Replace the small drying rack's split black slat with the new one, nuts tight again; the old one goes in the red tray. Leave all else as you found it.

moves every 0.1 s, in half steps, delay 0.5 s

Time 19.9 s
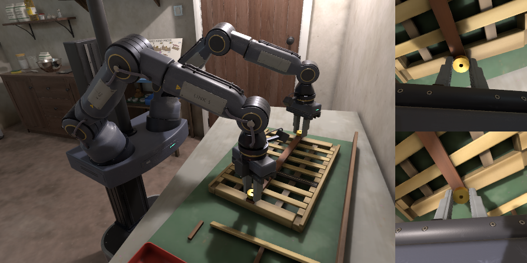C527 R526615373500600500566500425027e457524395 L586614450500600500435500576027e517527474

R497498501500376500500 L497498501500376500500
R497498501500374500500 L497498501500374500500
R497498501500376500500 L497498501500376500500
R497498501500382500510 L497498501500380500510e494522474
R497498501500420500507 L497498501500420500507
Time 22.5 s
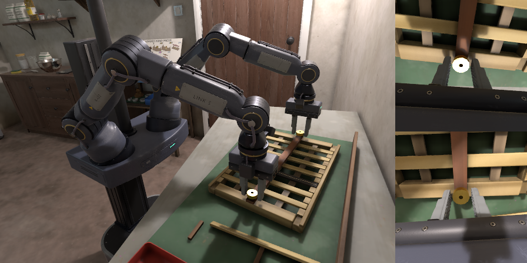C527 R526615373500600500576499435034e456524393 L586614450500600500426500567034e516527472

R498498499500622500500 L497498501500622500500
R497498501501624498500e519504532 L497498501500624500500
R497500501501626498500 L498498499500626500500
R497500501503624499500 L497498501500624500500
R498498499502624501500 L497498501500624500500
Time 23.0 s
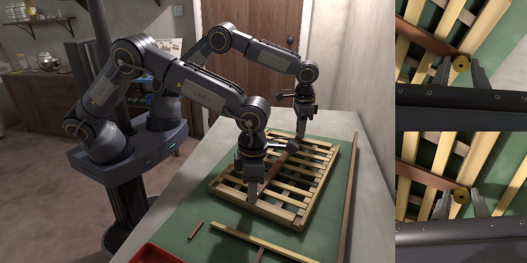C527 R526614372501600500474500404034e459523400 L586614450500600500529500596034e519526479

R498498499500624500500 L497498501500624500500
R499498502500626500500 L498498499500626500500
R496500500501626498500 L497498501500626500500
R496500500501624498500 L498498499500624500500e510508513
R497498501500622500500 L498498499501622498500
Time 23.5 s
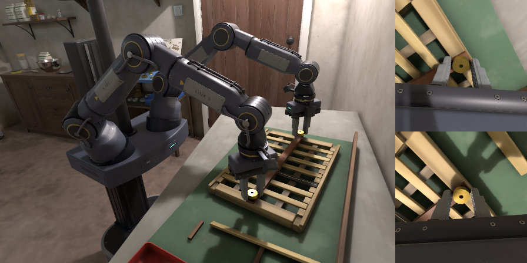C527 R526615372501600500402501482034e463523408 L586614450500600500599500516034e522526486

R497498501502624501500e522522531 L498498499501624498500
R498498499501626498500 L497498501500626500500
R498500499500614500479 L497498501500616500479
R497498501500576500500 L497498501500576500500
R497500501 L497498501500528500500
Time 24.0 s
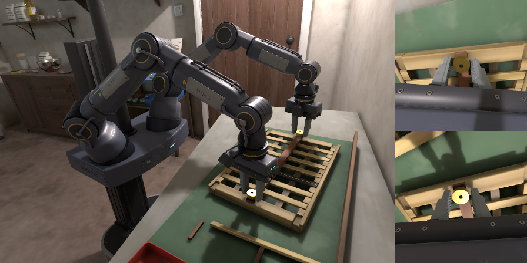C527 R526614373501600500441501580034e467525416 L586614450500600500558500418034e525528492

hold
R498498499500500500500
L498498499500500500500
R498498499500492500500 L498498499500492500500
R498498499500450500500 L497498501500450500500
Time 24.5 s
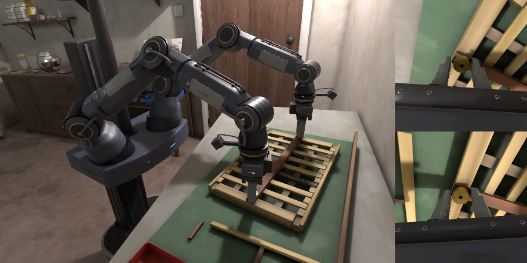C527 R526614373500600500526500597029e471529423 L586615450500600500472500404031e528529496

R498498499500404500500 L497498501500404500500
R498498499500380500500 L497498501500380500500
R497498501500378500500 L498498499500378500500
R497498501500374500500 L497498501500374500500
R497498501500376500500 L497498501500376500500
R497498501500378500500 L497498501501378498500
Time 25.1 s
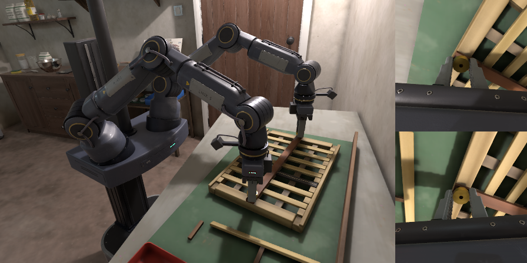C527 R526614373500600500512500599027e470528422 L586615450500600500485500401027e528529495

R497498501500376500500e489496474 L497498501501376498500
R497498501500376500500 L497498501500376500500
R497498501500376500500 L497498501500376500500
R497498501500374500500 L497498501500374500500e486502466
R497498501500376500500 L497498501500376500500
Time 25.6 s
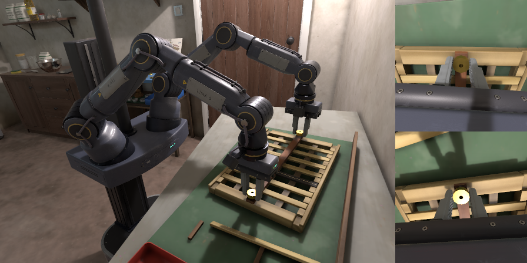C527 R526614372500600500417500556027e466525414 L586614450500600500581500442027e525527491

R497498501500378500500 L498498499500378500500
R497498501500374500500 L498498499500374500500
R497498501498376499500 L497498501500376500500
R498498499498376499500 L497498501500376500500
R498498499498378499500 L497498501500378500500
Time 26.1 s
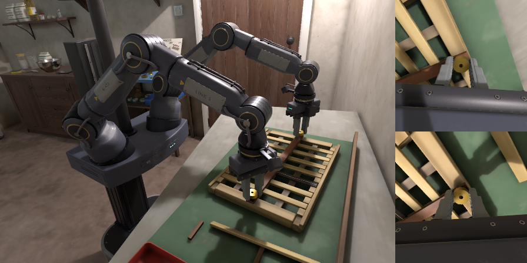C527 R526614373500600500420500440027e462523405 L586614450500600500582500557027e520526483

R496498498498378499500 L498498499500376500500
R496498498498378499500 L498498499500376500500
R498498499498376499500e494508478 L497498501500376500500
R498498499498376499500 L497498501500376500500
R498498499498376499500 L497498501500378500500
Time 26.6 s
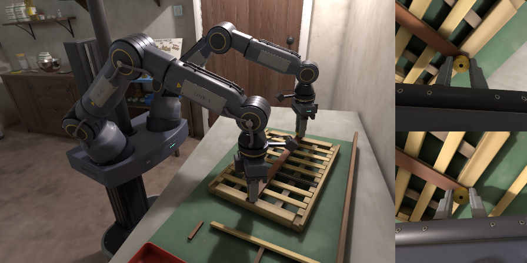C527 R526614373500600500509500400027e458523399 L586614450500600500494500600027e518526477

R498498499498374499500 L497498501500374500500
R498498499498374499500 L497498501500374500500e489520469
R497498501498376499500 L497498501500376500500
R497498501498374499500 L497498501500376500500
R497498501498378499500 L497498501500378500500
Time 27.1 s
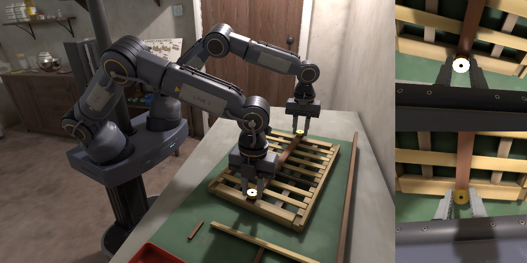C527 R526614373500600501593500463027e456525392 L586614450500600500408500539027e515528471

R497498501500384500510 L499498502500384500510
R497498501500426500507 L499498502500426500507
L499498502500470500500
R499498502
R499498502500500500500
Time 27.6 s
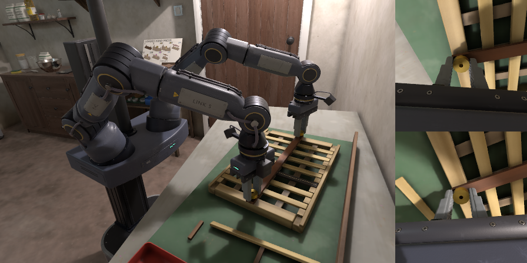C527 R526614372500600500573500568027e453528385 L586614449500600500425500434027e512531464

hold
hold
hold
R498500499501550498500 L497498501500550500500
R498500499501600498500 L497498501500600500500
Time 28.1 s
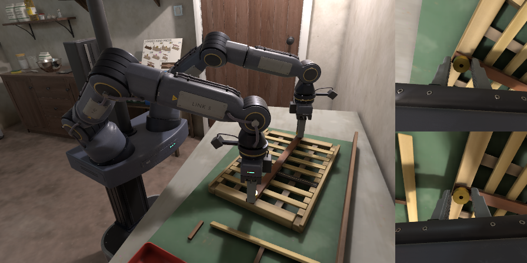C527 R526614372500600500526500597034e452529382 L586614450500600500472500404034e511533462

R499498502500624500500 L497498501498624499500
R498498504500622500500 L499498502498622499500e510492517
R499498502500624500500 L498498499500624500500
R497498501502626501500 L498498499501626498500
R497498501502626501500 L497498501500626500500
R497498501500624500500 L499496502500624500500
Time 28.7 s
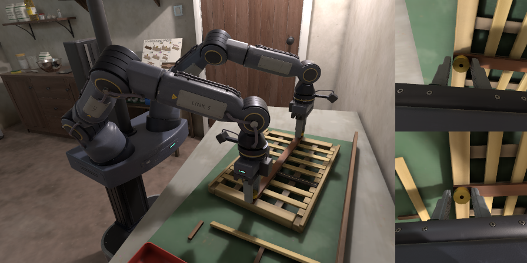C527 R526614372501600500566500575034e452528383 L586614450500600500432500426034e512532463

R499498502500622500500e515492532 L497498501500622500500
R499498502500624500500 L497498501500624500500
R497498501500624500500 L497498501500626500500
R498500499500624500500 L500498500500624500500
R497500501500624500500 L497498501500622500500
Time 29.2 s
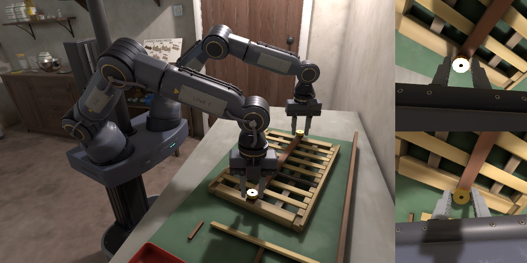C527 R526614372500600500597500474034e455525390 L586614450500600500404500529034e514528469

R498498499501626498500 L497498501500624500500
R497498501501622498500 L497498501500624500500
R497498501500622500500 L498498499500624500500
R497500501502626501500 L498498499500626500500e513506516
R498498499503626499500 L497498501500624500500
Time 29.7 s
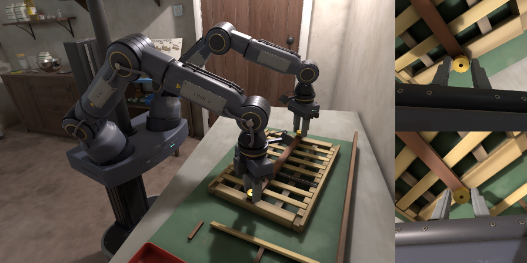C527 R526614372500600500518500402034e458523397 L586614449500600500484500599034e517526476

R498498499500626500500 L497498501500626500500
R497498501500626500500e522510535 L497498501500626500500
R499500502500626500500 L497498501500626500500
R497500501501626498500 L497498501500626500500
R497498501501626498500 L497498501500626500500
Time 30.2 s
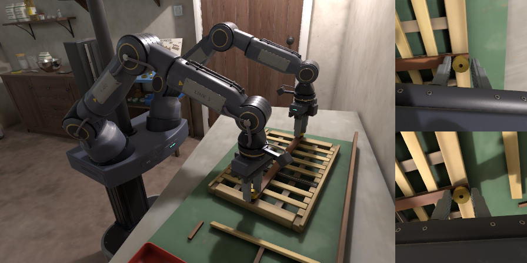C527 R526614372500600500413500450034e462523406 L586614449500600500588500548034e521526484

R497498501500622500500 L498498499500624500500
R498498499502626501500 L498498499498626499500
R498500499500624500500 L498500499498624499500
R497498501500624500500 L497498501501624498500
R497498501500618500479 L497498501501618498479
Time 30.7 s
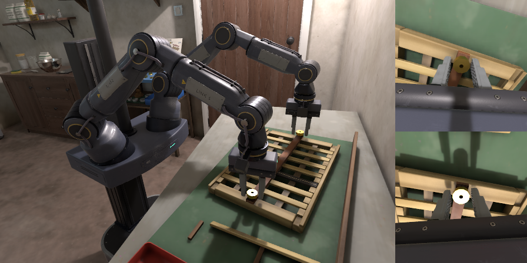C527 R526614373501600500417501556034e466525415 L586614450499600500581501442034e525527490

R498498499501574498500 L497498501500574500500
R498500499500528500500 L498498499500528500500
hold
hold
hold
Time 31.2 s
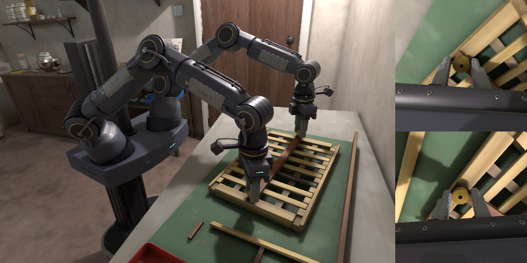C527 R526614373500600500514500599034e470528421 L586614450500600500484500401034e528529496

R497500501500490500500 L497498501500492500500
R497500501500450500500e499500493 L497498501500450500500
R497500501500404500500 L497498501500404500500
R496500500500382500500 L497498501500382500500
R496500500500376500500 L497498501500376500500
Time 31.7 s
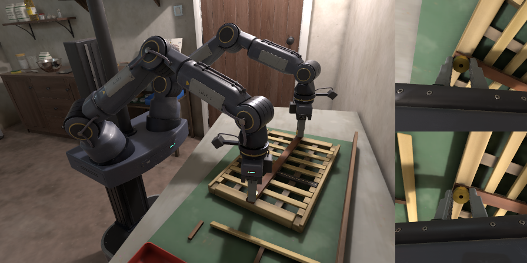C527 R526614372500600500526500597027e470529422 L586614450500600500471500404027e528529497

R496500500500374500500 L497498501500374500500e486494470
R497500501500376500500 L497498501500374500500
R498500499498376499500 L497498501500376500500
R498500499498374499500 L497498501500374500500
R498500499500374500500 L497498501500376500500
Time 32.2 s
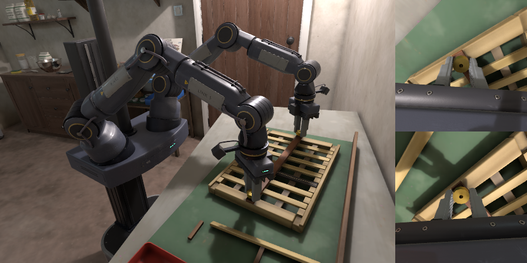C527 R526614373500600500450500586027e468526417 L586614450500600500548500412027e526528493

R498500499500374500500e489498474 L497498501500374500500
R498500499500376500500 L497498501500374500500
R498500499498376499500 L497498501500374500500
R498500499498376499500 L497498501502378501500
R498500499500376500500 L497498501502378501500
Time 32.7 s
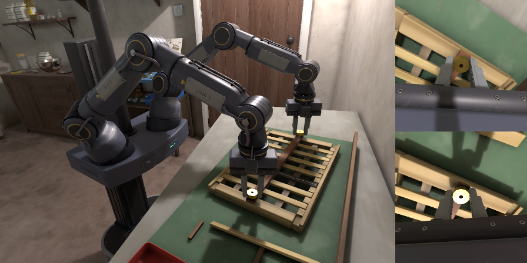C527 R526614373500600500400500492027e464523409 L586614450500600500600500505027e523526487

R498500499500376500500 L497498501500376500500
R498500499498374499500 L497498501500372500500
R498500499498376499500 L497498501500374500500e486510466
R498500499500376500500 L497498501500376500500
R498500499498376499500 L497498501500378500500
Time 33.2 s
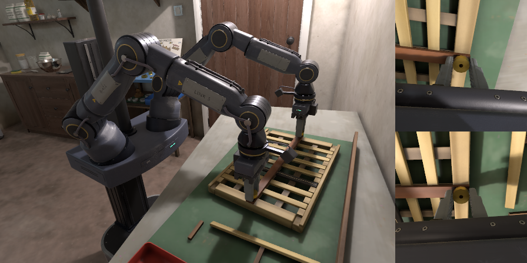C527 R526614373500600500453500412027e461522404 L586614450500600500550500587027e520526482

R497500501498378499500 L497498501500378500500
R497500501498376499500 L497498501500376500500
R497500501498376499500 L497498501500376500500
R497500501498376499500 L497498501500376500500
R497500501500376500500e495512481 L497498501500376500500
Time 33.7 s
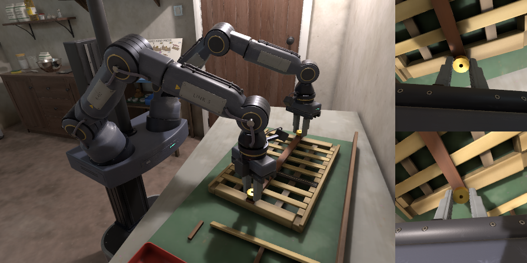C527 R526614372500600500569500427027e456524394 L586614450500600500433500575027e516527473

R497498501500374500500 L497498501500374500500
R497498501498376499500 L497498501500376500500
R497500501500374500500 L497498501500374500500
R497500501500384500510 L497498501500384500510
R497500501500428500507 L498498499500426500507e497518481
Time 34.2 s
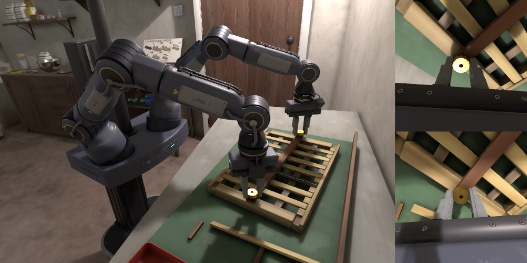C527 R526614372500600500595500530027e454526387 L586614450500600500404500473027e513529467

R498500499500470500500
hold
hold
R499498502
hold
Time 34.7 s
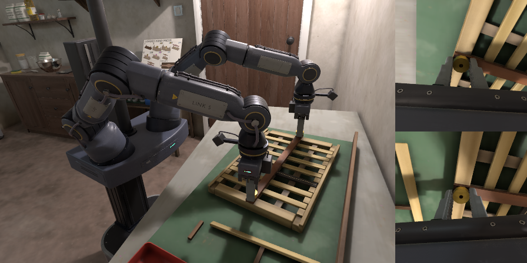C527 R526614373500600500528500596027e452529382 L586614450500600500470500405027e511533461

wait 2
R497498501500550500500 L497498501500550500500
R497498501500600500500 L497498501500600500500
R499498502500624500500 L498498504500624500500
R499498502500624500500 L498498504500624500500
R499498502500626500500 L499498502500624500500
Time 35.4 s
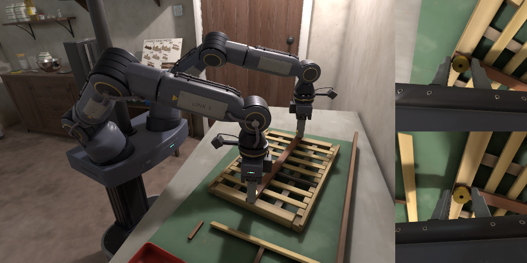C527 R526614372500600500526500597034e452529382 L586614449500600500471500404034e511533461

R497498501500622500500 L500498500500622500500
R496500500500624500500 L499498502500624500500e513496521
R497498501500624500500 L497498501500624500500
R499498502501626498500 L497498501500626500500
R500498500501624498500 L497498501500624500500
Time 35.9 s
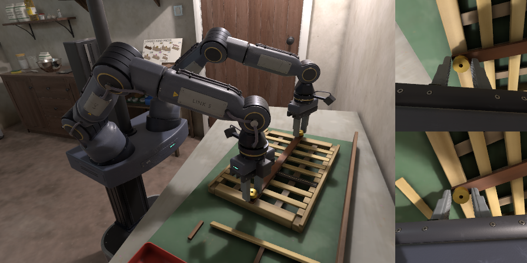C527 R526614372500600500592500539034e454526388 L585614449500600500407500463034e513529467

R497498501500626500500 L497498501500626500500
R497498501502624501500 L497498501500624500500
R497498501502626501500e518500534 L497498501500626500500
R498500499500624500500 L497498501500624500500
R499498502500626500500 L497498501500626500500
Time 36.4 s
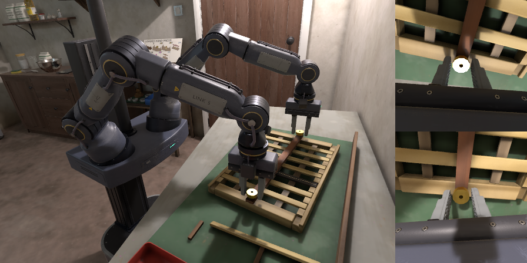C527 R526614373501600500583500444034e456524393 L586614450500600500419500558034e515527472

R497498501500626500500 L498500499500626500500e515504517
R497498501500626500500 L498500499500624500500
R497500501500624500500 L498498499500624500500
R497500501501624498500 L499496502500626500500
R497498501501622498500 L497498501500624500500
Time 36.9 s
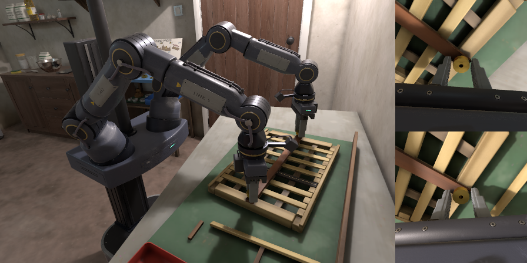C527 R526614372500600500485500401034e459523401 L586614450500600500517500598034e519525479

R498498499501626498500 L497498501500626500500
R498500499502624501500 L497498501500624500500
R497498501502622501500 L497498501500622500500
R497498501500624500500e519516532 L498498499500624500500
R497498501500626500500 L497498501498626499500
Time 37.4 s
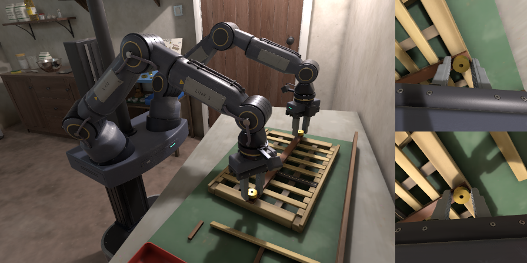C527 R526614373500600500405500470034e463523409 L586614450500600500596500527034e522526486

R497500501500624500500 L497498501498622499500
R498500499501626498500 L497498501500626500500
R498500499501616498479 L498498499501618498479
R498498499500576500500 L498498499500576500500
L496498498498530499500
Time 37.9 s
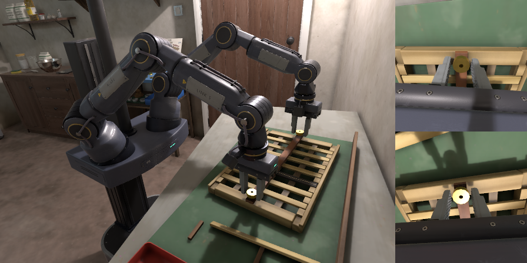C527 R526614373500600500441500581034e468526418 L586614450499600500557501418034e526528493

hold
R497498501500492500500 L497498501500490500500
R497498501500450500500 L497498501500448500500
R497498501500404500500e492492484 L497498501500404500500e490494476
R497498501498380499500 L497498501500380500500
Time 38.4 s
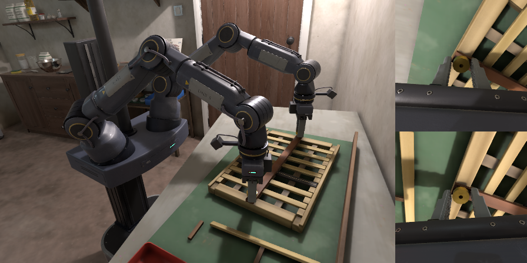C527 R526614373500600500524500597028e470528422 L586614450500600500474500404028e528529497

R497498501498378499500 L498498499500378500500
R498498499498376499500 L498498499500378500500
R498498499498376499500 L498498499500376500500
R498498499498378499500 L497498501500376500500
R498498499498376499500 L497498501500374500500
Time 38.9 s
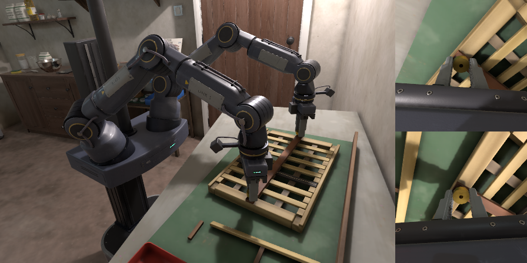C527 R526614373500600500491500600027e469527420 L586614450500600500506500400027e527528495

R498498499500374500500 L497498501500376500500
R498498499500374500500 L497498501500376500500
R498498499498374499500e489498474 L498498499500374500500
R498498499498376499500 L498498499500374500500
R498498499500374500500 L498498499500374500500
